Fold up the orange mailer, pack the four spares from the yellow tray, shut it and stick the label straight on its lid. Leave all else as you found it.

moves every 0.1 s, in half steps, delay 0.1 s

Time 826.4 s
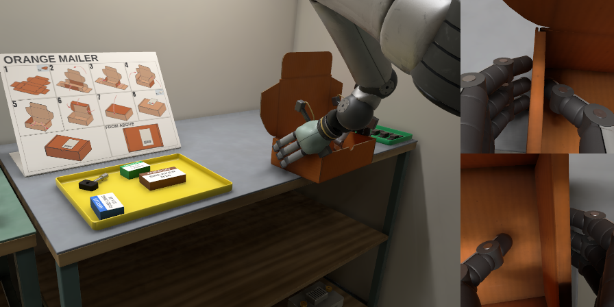C519 R588587516491595528575488565051t500465645i523534646m500534646r477533646e659485484 L539583486450565557574499567005t500511644i523488647m500488647r477488646e534479424

R504516498t500500501i500497500m500497500r500497500 Lt500477486
R499500497502502492500t500501500i500499500m500499500r500499500 Li500515494m500516494r500515494
R496490500506502501500t500509499i500495500m500495500r500495500
R494488510515500518500t500519495i500491498m500491498r500491498 Lm500515494r500514494
R498490520520496530500t500520495i500490498m500490498r500490498
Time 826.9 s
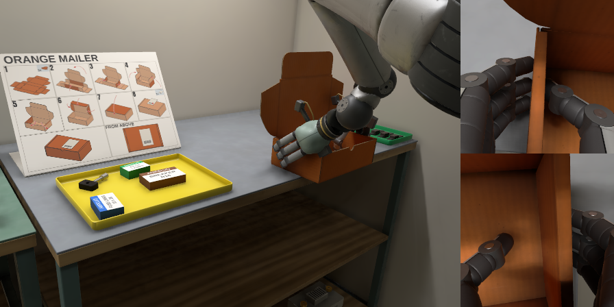C519 R587586517487594533576488564041t500471644i523529646m500529646r477529646e662484484 L539583486450565557574498567004t500510644i523489646m500489646r477489646e534479424

R500496523522496534500t500498501i500500501m500500501r500500501
R498498524521498535500t500495503i500500502m500501502r500501502
R496498523521496535500t500496503i500498501m500498501r500498501
R499498518516496528500t500502501
R500498507508500514500i500495500m500495500r500495500
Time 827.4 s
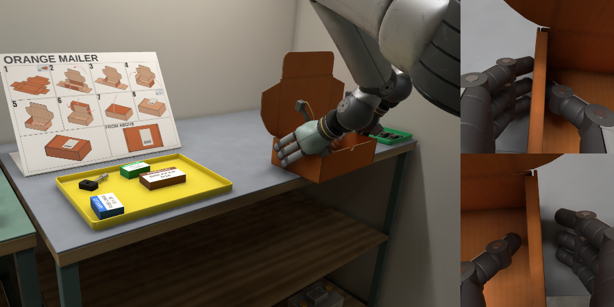C519 R586585524459578547576500565031t500476645i523524646m500525646r477524646e682491484 L539583486450565557574499567004t500510644i523489646m500489646r477489646e535479424

Rt500504500i500495500m500495500r500495500
Rt500504500m500496500r500496500
Rt500504500i500495500m500495500r500495500
Rt500504500i500495500m500495500r500495500
Rt500504500i500495500r500495500
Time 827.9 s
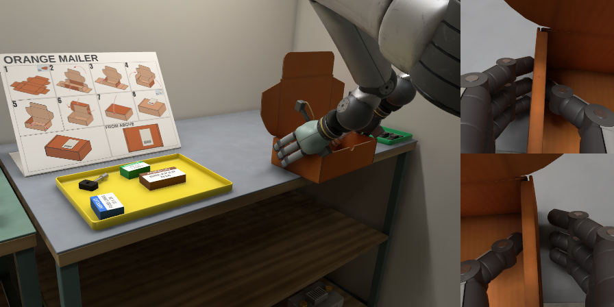C519 R586585524458577548576501565020t500481644i523518647m500518646r477518647e683492484 L539583486450565557574499567004t500510644i523490646m500489646r477489646e534479424

Rt500504500i500495500m500495500r500495500
Rt500504500i500495500m500495500r500495500
Rt500499500i500495500m500495500r500495500
Ri500495500m500495500r500495500
Rt500498500i500495500m500495500r500495500
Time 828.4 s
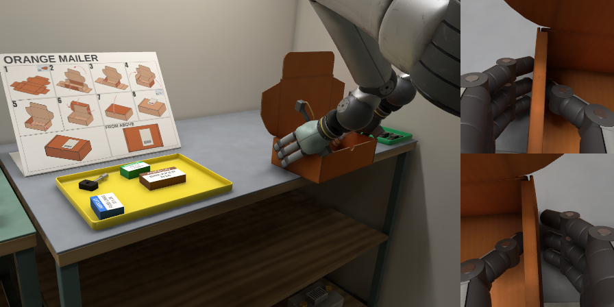C519 R586585524458577548576501565012t500482645i523511647m500512647r477511647e683492484 L539583486450565557575499567004t500511644i523490646m500489646r477489646e534479424

Ri500495500m500495500r500495500
Ri500495500m500495500r500495500
Rt500502499i500499499m500499499r500499499
Rt500512495i500494497m500495497r500494497
Rt500522490i500490495m500490495r500490495
Rt500526487i500487493m500487494r500487493
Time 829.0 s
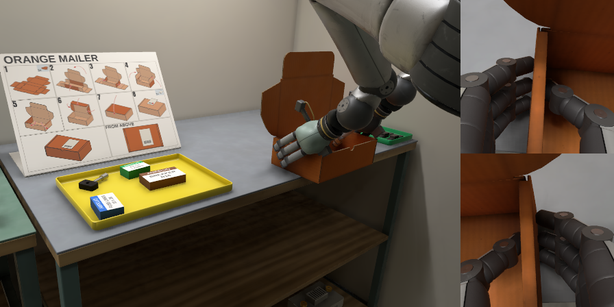C519 R586585524458577548576501565006t500484644i523507646m500507646r477507646e683492484 L539583486450565557575499567004t500511644i523490646m500489646r477489646e534479424

Rt500523488i500487493 L497508498
R498498499i500486493m500487494r500486493 L497500498502498501500
R496496500r500487494 L494494499500498500500
R488490500i500487494 L487490502
R478488506 L477488503
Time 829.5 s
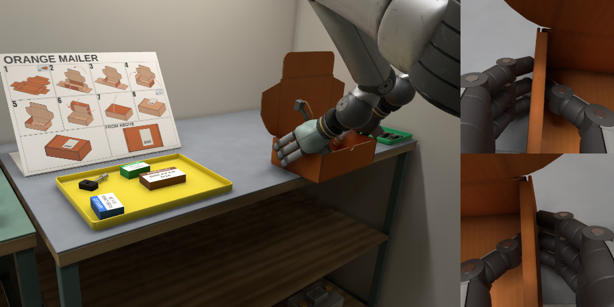C519 R585585524458577548576501565004t500485643i523506646m500507646r477507646e682491484 L538582487450566556574499567004t500511644i523490646m500489646r477489646e533478423

R466492511 L464492510
R451496518 L453496517e448520486
R439500522500498500500 L441500522e425534478
R430500525 L432502526e416544470
R424498528 L426500529e421542466
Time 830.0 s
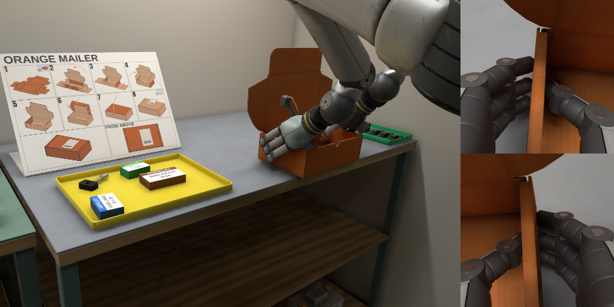C519 R571584530458577548575501566004t500485643i523507646m500507646r477507646e668492486 L524581492449565557574499567004t500511644i523490646m500489646r477489646e518483418

R420494527 L423498529e427542462
R419496529 L421498528e445530468
R416496530 L420498530e459518472
R420498530 L424496532e460526473
R424498528 L427498530501500498500e466528476
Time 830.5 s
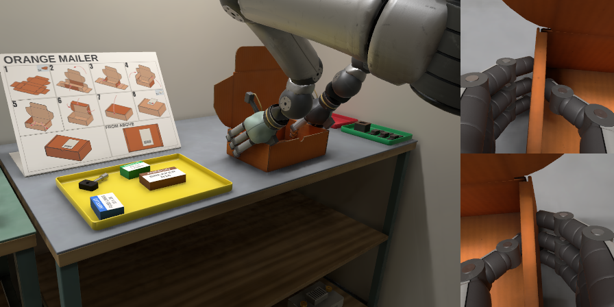C519 R548584539458577548575501566004t500485643i523506646m500507646r477507646e645497483 L501581501449565557574499568004t500511644i523490646m500489646r477489646e504491409

R429498524 L432498526
R436496523 L439498525
R448498518 L451496520
R460500514 L463498516e493520500
R474506508 L478506510e493528500
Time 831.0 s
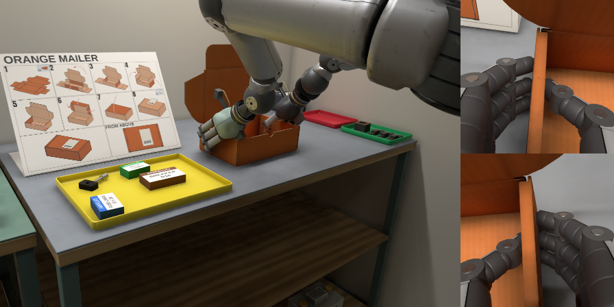C519 R532584545458577548575501566004t500485643i523507646m500507646r477507646e625503476 L485581506449565556573498568004t500510644i523490646m500489646r477489646e499494405

R486508504502498501500 L490508506e495526504
R496504500 L499504502e500516504
hold
hold
hold
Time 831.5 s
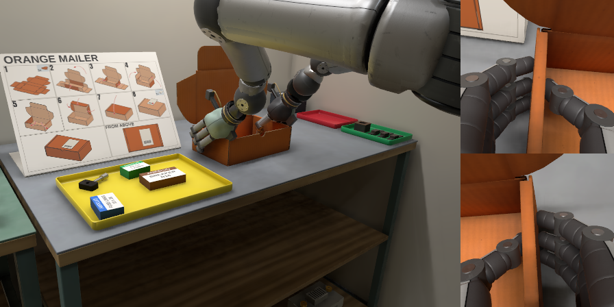C519 R529585546457577548575500566004t500485643i523507646m500507646r477507646e622506474 L482582507449565556573498568004t500510644i523490646m500489646r477489646e498497404

L501498498500500500500
hold
hold
hold
Rt500521490 Lt500478487i500513494m500514494
Rt500510496i500494498m500494498r500494498 Lt500489495i500507498m500507498r500506498
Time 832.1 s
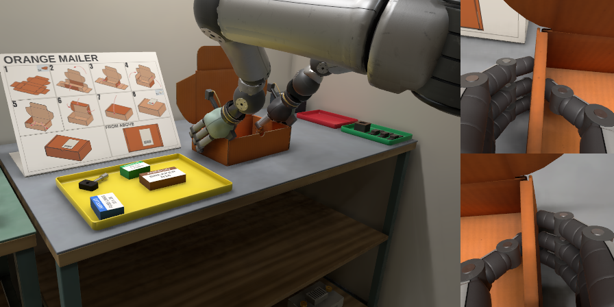C519 R529585546457577548575500566005t500485644i523507646m500507646r477507646e622505474 L482582507450566556573498568005t500511644i523489646m500489647r477489646e498496404

Rt500499500i500500501m500500501r500500501 Lt500501500i500500501m500500501r500500501
Ri500501500m500501500r500501500 Li500499500m500499500r500499500
R504498498499500502500
Rt500500499i500501499m500501499r500501499 Lt500500499i500499499m500499499r500499499
Rt500499499i500501499m500501499r500501499 Lt500501499i500499499m500499499r500499499
Rt500495500i500506500m500506500r500506500 Lt500505500i500494500m500494500r500495500
Rt500488501i500513500m500514500r500514500 Lt500511501i500490500m500490500r500491500
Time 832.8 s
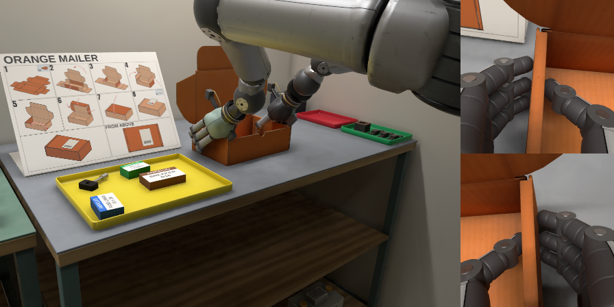C519 R529585546457577547575501566010t500482643i523510646m500510646r477510646e623505475 L482582507450566556573498568010t500514644i523486646m500486646r477486646e498496404

Rt500488501i500513500m500514500r500514500 Lt500512501r500491500
Rt500493501m500510500r500510500 Lt500509501r500494500
Rt500498501m500504501 Lt500504500
Rt500501501r500501501
Rt500502501i500501501
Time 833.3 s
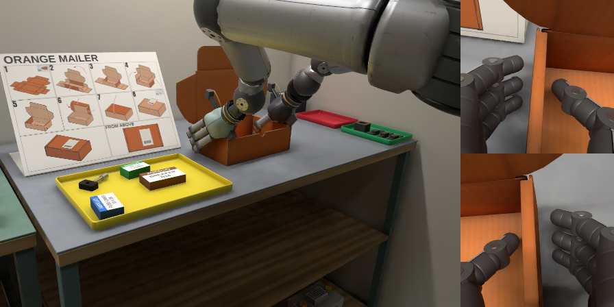C519 R529585546457577547575501566033t500473645i523523646m500523647r477523646e623505475 L482582507450566556573498568030t500524645i523477646m500477647r477478646e498496404

Rt500503500
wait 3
L503498499t500501500r500499500
R509470492498504503500 L503472499t500502500i500498500m500498500r500497500
R523424481497512510500 L505430499
R535398472494520515500t500499500i500501500m500501500r500501500 L507404495t500502500r500498500
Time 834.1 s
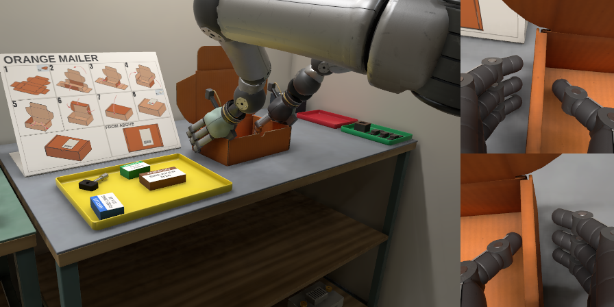C519 R530581545456576548576503564030t500475645i523523647m500523647r477523647e628500477 L482579508450566556573498568031t500525645i523477646m500476647r477476646e498493403

R542404467491524516500 L511406485
R547430467483532513500 L513430466495500497500
R553452464474546513500 L516456445483504490500
R559468462471556514500 L521480424475506483500
R565476459469560514500 L527494409473506480500
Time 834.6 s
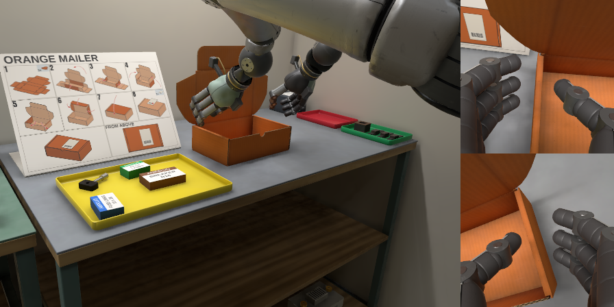C519 R543561537462578550591522534032t500474645i523524647m500524647r477524647e642489481 L486560499454572552575500566034t500527645i523475647m500475647r477475646e494482394

R568478458467560513500 L531500402472506481500
R568480458467558513500 L533498403472506481500
R567482460469558514500e521490503 L533500403472506481500e484484463
R568482463469560514500e524472498 L533502403473506480500
R569480461467560513500e527456493 L531502402471506479500e490480464
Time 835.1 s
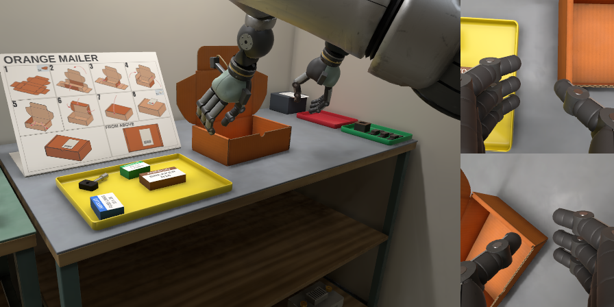C519 R561555527477588542590536474032t500474645i523524647m500524647r477524647e650484482 L495560473472590535579501561034t500527645i523475647m500475647r477475646e488478381

R570478459467560513500e533452491 L531502402470506480500e497470468
R569478461469558514500e538452490 L531500402472506481500e502466469
R569480461469558514500e545454487 L533502403472506481500i500499500m500499500e497478468
R568482463467558513500e550458485 L530508409472506481500t500504500i500496500m500496500r500496500e492496474
R568480463467558513500e556460484 L524516415472508481500t500508500i500492500m500492500r500493500
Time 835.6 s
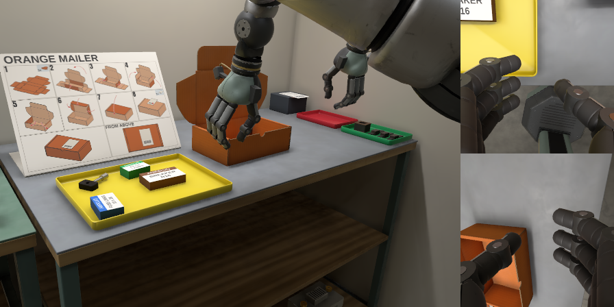C519 R582549515485596523550528418032t500474645i523524647m500524647r477524647e664471479 L505562444493599509583501555035t500527645i523474647m500474647r477474646e487472371

R568480463469558514500e564472486 L512536431478520485500t500511500i500490500m500490500r500490500
R570480462469558514500e571482485 L497564452488536493500t500512500i500488500m500489500r500488500
R551486472475542511500e554492490 L493558473497534498500t500510500i500490500m500491500r500490500
R524492486488520505500 L497526489
L501504498500504500500i500497500r500497500
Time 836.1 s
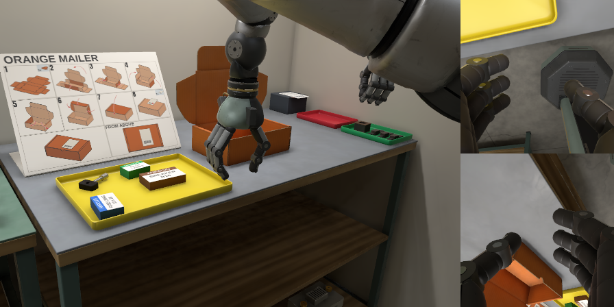C519 R596545507481598508510510401032t500474645i523524647m500524647r477524647e679466476 L506573433500600500593500536060t500539645i523461647m500462647r477461647e483477367

hold
R500500500
hold
hold
R504498498 L504494498
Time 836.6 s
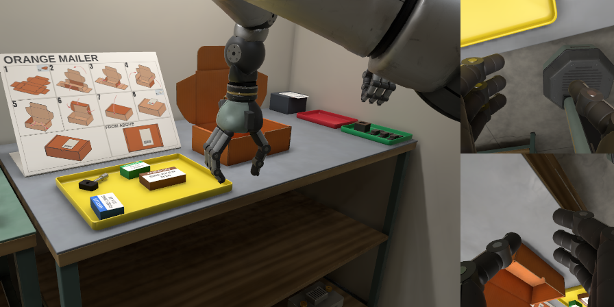C519 R596545508482598508509510401032t500474645i523524647m500524647r477524647e679466476 L506573433500600500594500535064t500542645i523460647m500460647r477460647e483477368

R504498498
R504498498
hold
hold
hold
B505504504
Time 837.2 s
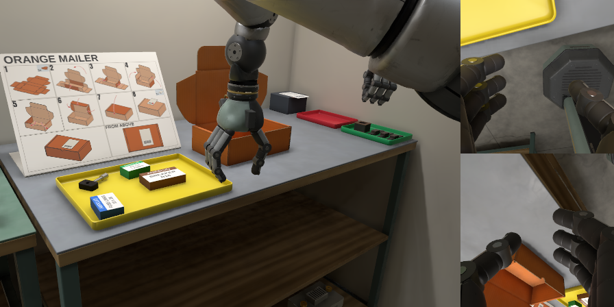C519 R596545507482598508509510401032t500474645i523524647m500524647r477524647e679466476 L506573433500600500594500535064t500542645i523460647m500460647r477460647e483477368

B514512514
B526521524
B535529533
B542535539
B544538543
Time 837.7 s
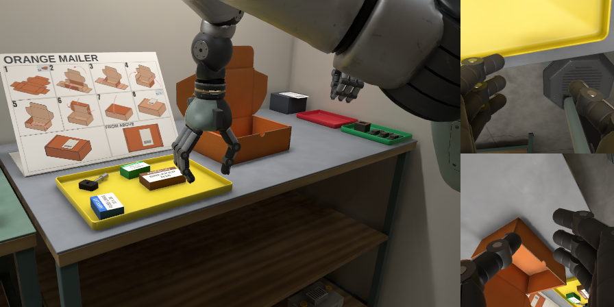C519 R564546512481598506519510402032t500474645i523524647m500524647r477524647e649466488 L482573429500600500590500544064t500542645i523460647m500460647r477460647e465477361

L503496495 B543537542
B539533538
B532527531
B523519523
B512510512
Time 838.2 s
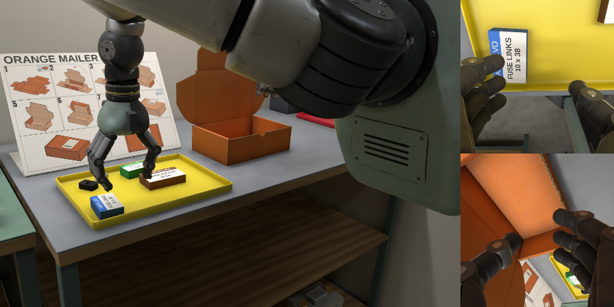C519 R519545511481598504532510406032t500474645i523524647m500524647r477524647e608466500 L449573418500600500583500556064t500542645i523460647m500460647r477460647e442477349

hold
hold
hold
hold
hold
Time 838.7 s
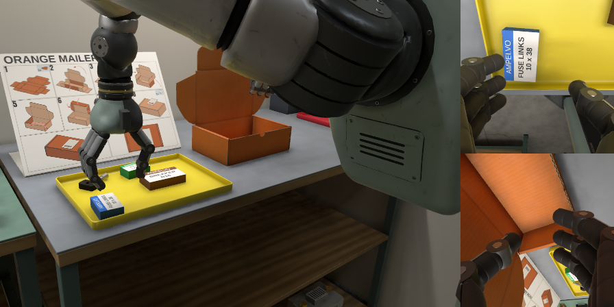C519 R519545511480598503532510406032t500474645i523524647m500524647r477524647e607466500 L449572418500600500583500556064t500542645i523460647m500460647r477460647e442477349

hold
hold
hold
hold
L500502500t500499500m500501500
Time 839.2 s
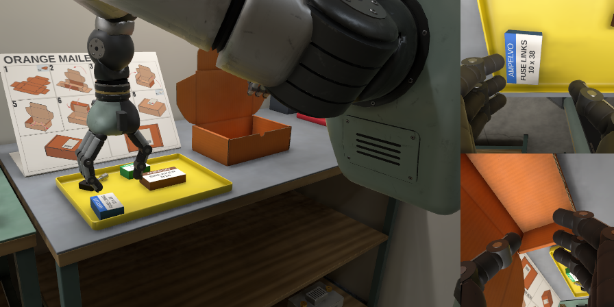C519 R518545511480598503532510406032t500474645i523524647m500524647r477524647e606466500 L448572417500600500583500556064t500542645i523460647m500460647r477460647e441477349

L495522501t500496500i500504500m500504500r500504500
L491542504t500495500i500505500m500505500r500505500
L494536503t500495500i500505500m500505500
L500522500t500495500i500505500m500505500r500505500
L504514498i500502500m500502500r500502500
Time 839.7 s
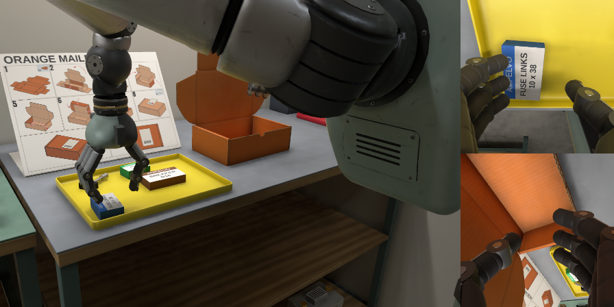C519 R518545511480598503532510406032t500474645i523524647m500524647r477524647e606466500 L447581418500600500583500556053t500537645i523465647m500466647r477465647e440480351

L504510498t500488498i500506499m500506499r500506499
L501506498t500498500i500502500m500501500r500502500
Lt500493499i500504500m500504500r500504500
Lt500503500i500500501m500499500r500499500
Lt500503500r500499500
Lt500504501i500499500
